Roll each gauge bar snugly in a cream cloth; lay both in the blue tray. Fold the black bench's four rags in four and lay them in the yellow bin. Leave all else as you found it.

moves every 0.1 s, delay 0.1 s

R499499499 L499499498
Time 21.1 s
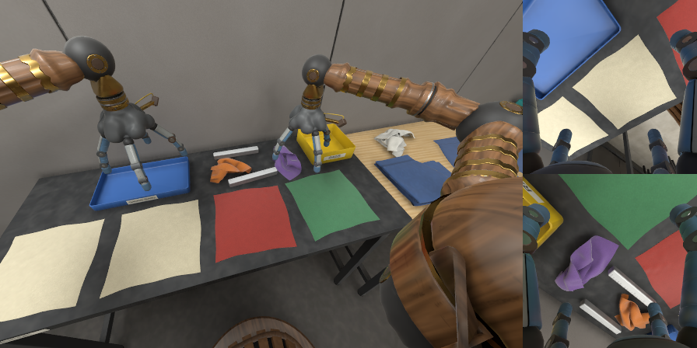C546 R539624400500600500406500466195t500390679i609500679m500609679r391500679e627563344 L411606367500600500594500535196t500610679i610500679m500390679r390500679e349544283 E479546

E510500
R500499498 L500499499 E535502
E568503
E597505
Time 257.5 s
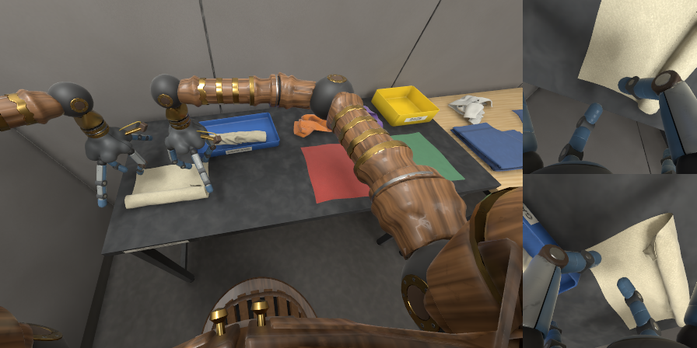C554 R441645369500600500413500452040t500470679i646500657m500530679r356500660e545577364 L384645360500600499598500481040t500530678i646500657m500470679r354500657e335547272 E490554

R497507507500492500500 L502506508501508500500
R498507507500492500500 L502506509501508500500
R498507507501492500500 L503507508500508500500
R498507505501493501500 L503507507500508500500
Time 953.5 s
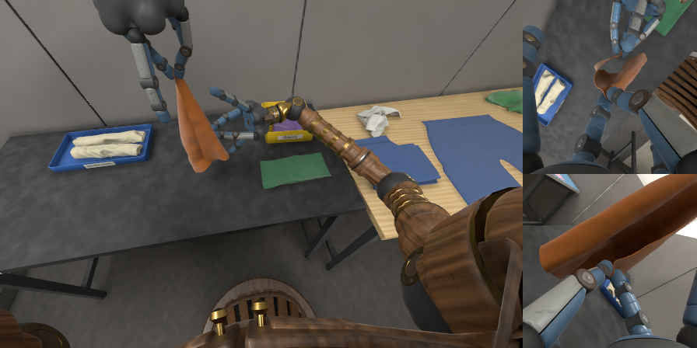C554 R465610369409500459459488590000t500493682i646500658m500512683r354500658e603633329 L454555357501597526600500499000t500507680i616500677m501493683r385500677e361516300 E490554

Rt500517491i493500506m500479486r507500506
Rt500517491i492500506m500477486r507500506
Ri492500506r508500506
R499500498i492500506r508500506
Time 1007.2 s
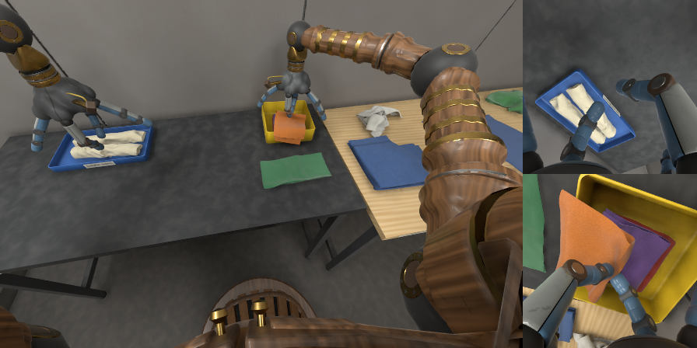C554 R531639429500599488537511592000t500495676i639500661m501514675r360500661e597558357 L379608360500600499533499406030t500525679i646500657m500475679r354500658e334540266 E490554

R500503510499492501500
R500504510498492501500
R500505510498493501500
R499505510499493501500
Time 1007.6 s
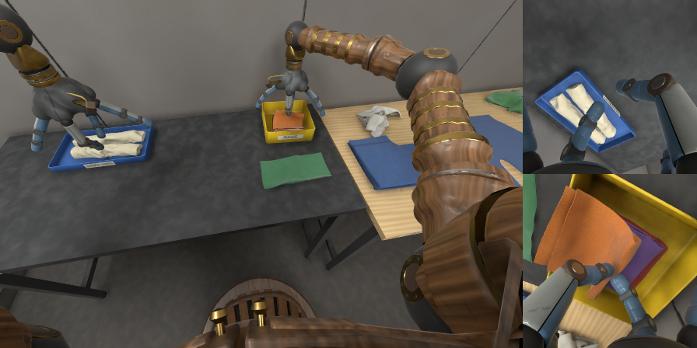C554 R531641435501599484523515596000t500495676i639500661m501514675r360500661e589562360 L379607360500600499533499406030t500525679i646500657m500475679r354500658e333540266 E490554

R499505510499492500500
R499505510499492501500
R499505510499493501500
R500505510499493501500
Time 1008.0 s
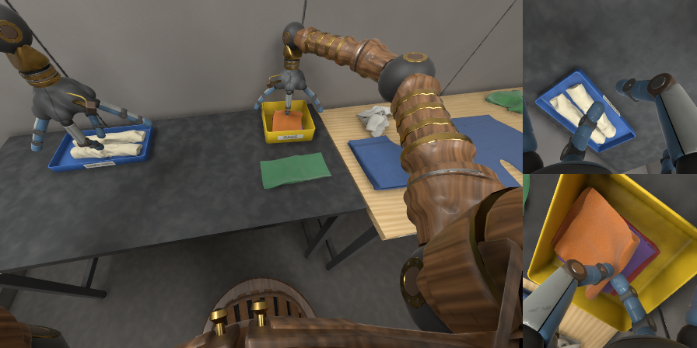C554 R530643439501598482513518598000t500495676i639500661m501514675r360500661e583564362 L379608360500600499533499406030t500525679i646500657m500475679r354500658e334540266 E490554

R499505510500492501500
R500505510500493501500
R499504508499494501500
R500504506499495501500
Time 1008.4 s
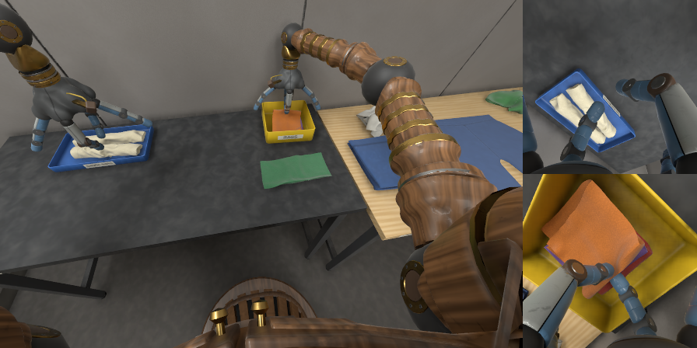C554 R529646444501598480501520598000t500495676i639500661m501514675r360500661e574567363 L379608360500600499533499406030t500525679i646500657m500475679r354500658e334540266 E490554

R501502504500496500500
R501501502501497500500
hold
hold
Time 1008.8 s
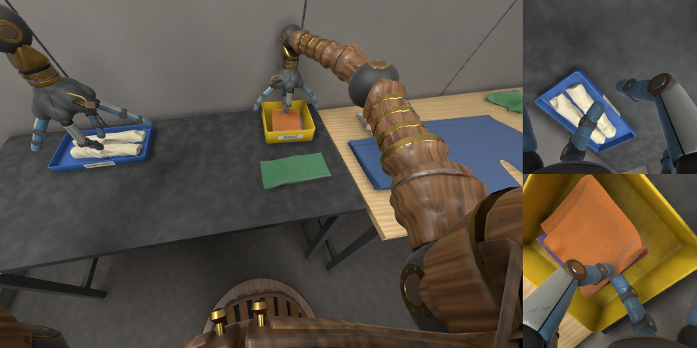C554 R529647447501598480494521598000t500495676i639500661m501514675r360500661e568568364 L379608360500600499533499406030t500525679i646500657m500475679r354500658e334540266 E490554

hold
hold
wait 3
Rt500492501i503500499m499506504r497500500
R501499499501500500500t500476503m499513505
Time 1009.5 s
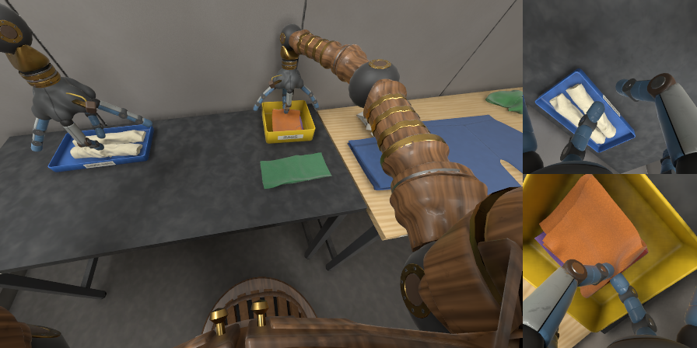C554 R529647447501598480495520598000t500495676i639500661m501514675r360500660e568568364 L379608360500600499533499406030t500525679i646500657m500475679r354500658e334540266 E490554

R501498499502500500500t500471503i502500500m499518505r499500500
R501498498502500500500t500484502i501500500m500510502r498500498
R502499499502500501500t500498501i502500499m500505501
R501499499502500501500t500504500i503500498r497500497e500498500 Le501503505
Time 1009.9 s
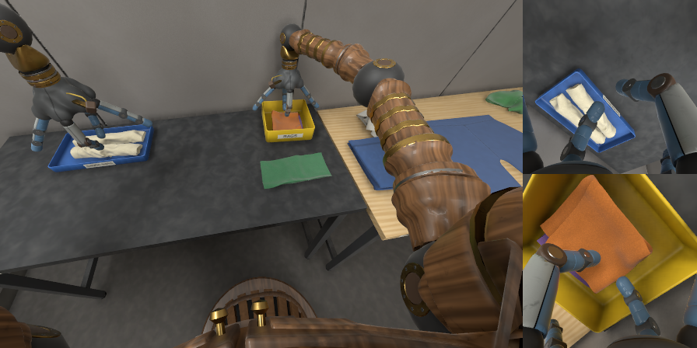C554 R529647447502598482494518598039t500469679i643500660m500528679r359500662e571568364 L379608360500600499533499406030t500525679i646500657m500475679r354500658e334540266 E490554

R501499499502500501500r495500496
R501498499502500500500t500502500r497500497
R501498498502500500500m500499499r495500496
R501498498502500501500r495500496
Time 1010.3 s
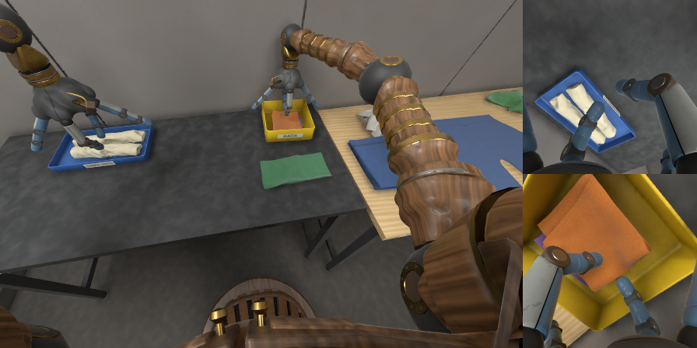C554 R529647447501599485494515599036t500473679i646500657m500528680r358500661e574566364 L379607360500600499533499406030t500525679i646500657m500475679r354500658e334541266 E490554

R502499499502500501500
R501499499502500500500m500499500r498500498
R501498499502500500500
R501498499502500501500
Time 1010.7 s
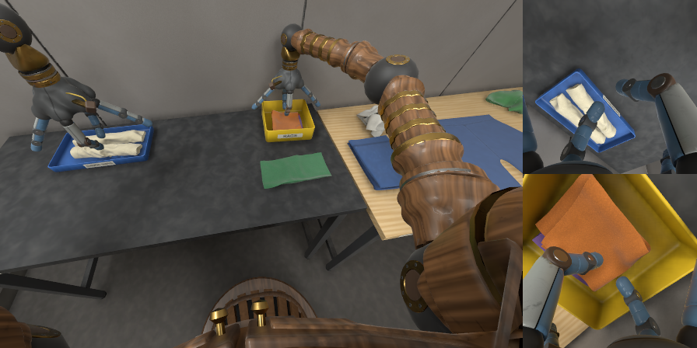C554 R529646448501599489494511599034t500473679i646500658m500527679r354500658e577565363 L379607360500600499533499406030t500525679i646500657m500475679r354500658e333541266 E490554

hold
hold
hold
R501495499501500500500
R501489499502500500500
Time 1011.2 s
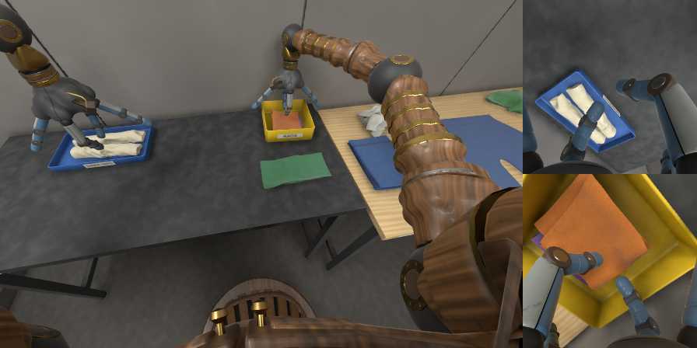C554 R529646448500599490494510599034t500473679i646500658m500527679r354500658e579565363 L379607360500600499533499406030t500525679i646500657m500475679r354500658e333541266 E490554

R501484499503500500500
R501481498504500501500
R502478495504499501500e510488498
R503477492503497500500e511486496
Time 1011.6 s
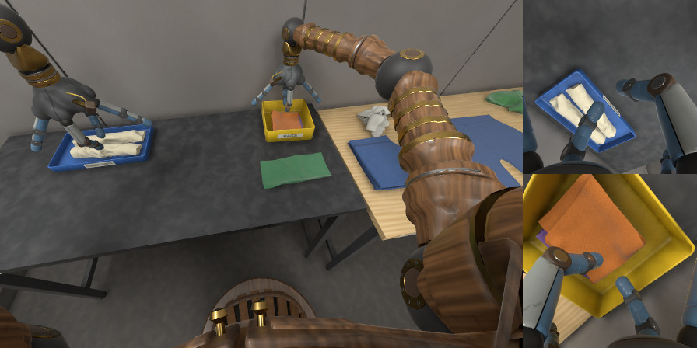C554 R529639448500600495494505600034t500473679i646500658m500527679r354500658e585559361 L379607360500600499533499406030t500525679i646500657m500475679r354500658e333541266 E490554

R504477489502496500500e511487496
R504478488502496501500e513488495
R503480486502497501500
R504481484501497501500
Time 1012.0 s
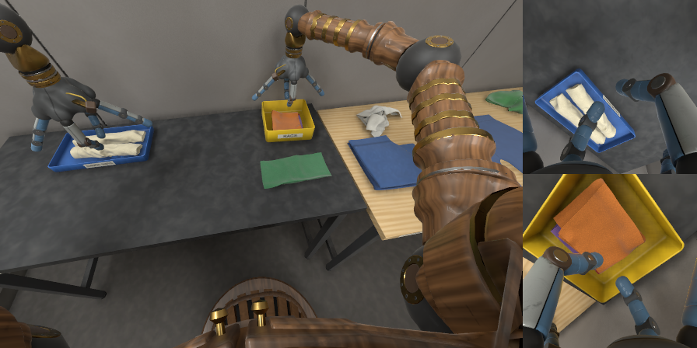C554 R530630444500600499489501599034t500473679i646500658m500527679r354500658e591554359 L379607360500600499533499406030t500525679i646500657m500475679r354500658e333541266 E490554

R504484481500496501500
R504486480500496500500
R504487479500497500500
R504487479499497500500e511492494
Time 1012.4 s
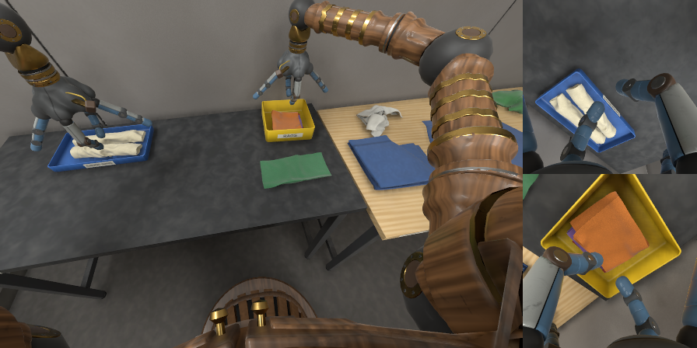C554 R531623437500600501484499599034t500473679i646500658m500527679r354500658e599549355 L379607360500600499533499406030t500525679i646500657m500475679r354500658e333541266 E490554

R505488479499497500500e510491494
R505487479499497500500e510492494
R504487479499497501500e510494494
R504487479499497501500
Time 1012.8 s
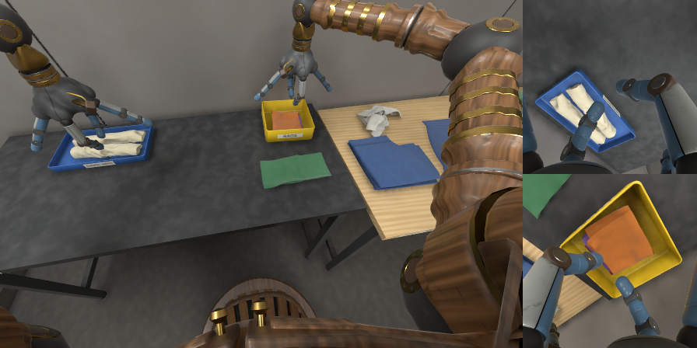C554 R532618428500600501479499598034t500473679i646500658m500527679r354500658e606545352 L379607360500600499533499406030t500525679i646500657m500475679r354500658e333541266 E490554

R504489482499497500500
R503491486499497500500
R502494489
R502495492
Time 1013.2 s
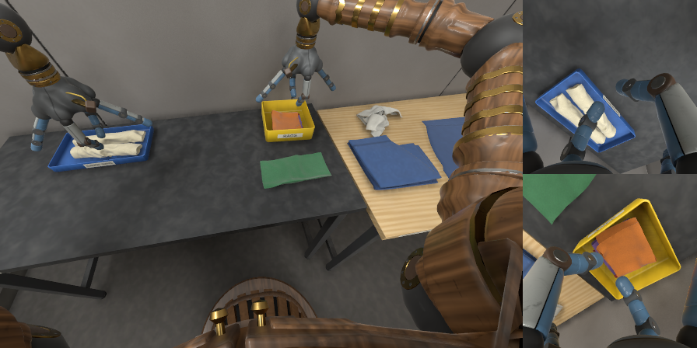C554 R534613419499600500474499597034t500473679i646500658m500527679r354500658e612542348 L379607360500600499533499406030t500525679i646500657m500475679r354500658e333541266 E490554

hold
hold
hold
R501501495500502500500t500495500m500505500
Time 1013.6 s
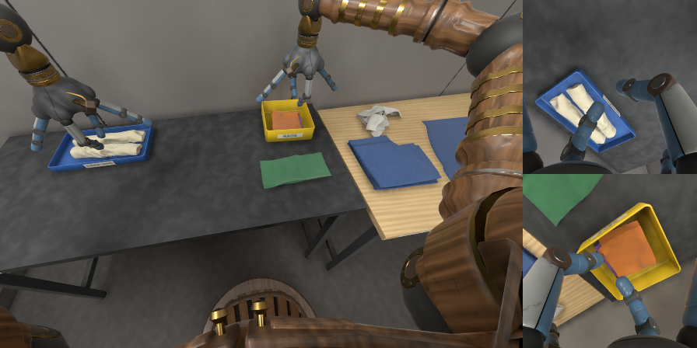C554 R534612418499600500474500597034t500473679i646500658m500527679r354500658e612541348 L379607360500600499533499406030t500525679i646500657m500475679r354500658e333541266 E490554

R501502491500506500500
R501502487500510500500
R501503485500512500500t500499500e504496497
R502504483500514500500
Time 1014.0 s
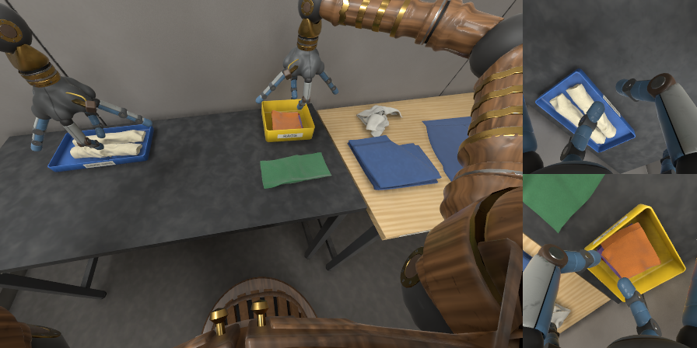C554 R534613415500600500483500598043t500469679i646500658m500531679r354500658e614541346 L379607360500600499533499406030t500525679i646500657m500475679r354500658e333541266 E490554

R502504482500515500500
R501505481500515500500
R502505481500515500500
R502504482499515501500e506497495
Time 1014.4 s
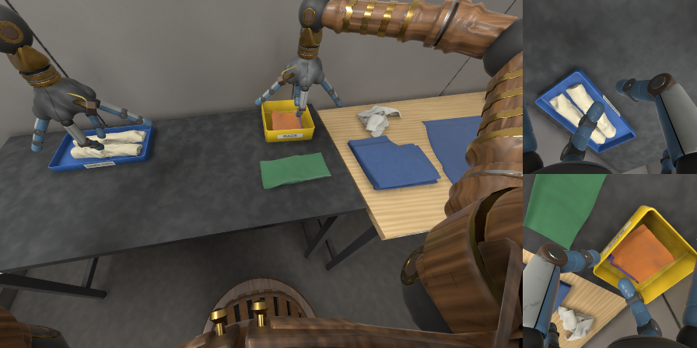C554 R534616407500600501508499600043t500468679i646500658m500531679r354500658e618539343 L379608360500600499533499406030t500525679i646500657m500475679r354500658e333541266 E490554

R502504482499515501500
R501504481500515500500
R501505481500515500500
R501505482499515501500
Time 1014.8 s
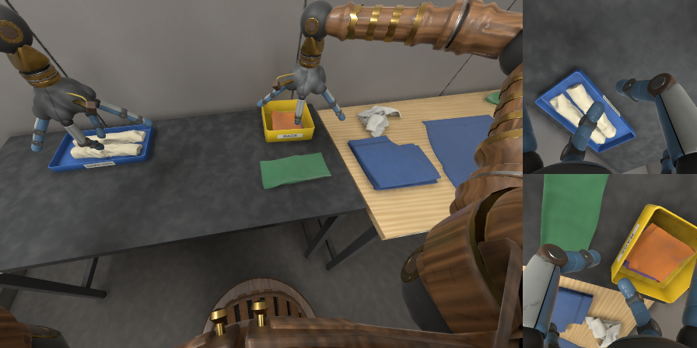C554 R534618399500600501532499595043t500468679i646500658m500531679r354500658e622537340 L379608360500600499533499406030t500525679i646500657m500475679r354500658e333541266 E490554

R502505482499515501500
R502505482500515500500e503496496
R501506482500515500500e501495497
R500507484500515500500e502499498
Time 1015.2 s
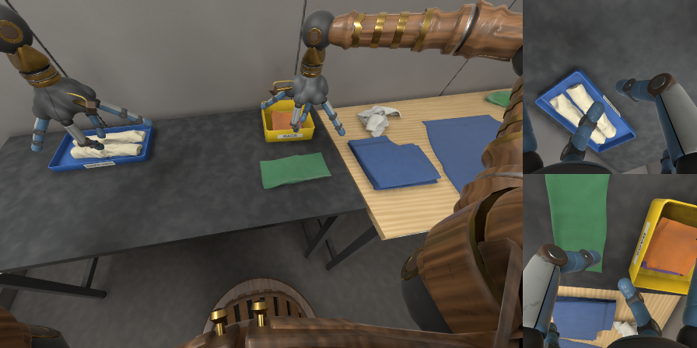C554 R535620392500600501551500586043t500468679i646500658m500531679r354500658e624536338 L379607360500600499533499406030t500525679i646500657m500475679r354500658e333541266 E490554

R501509485499514500500e502501499
R501510486499514501500e500501500
R500510487500515501500
R500511487500515500500
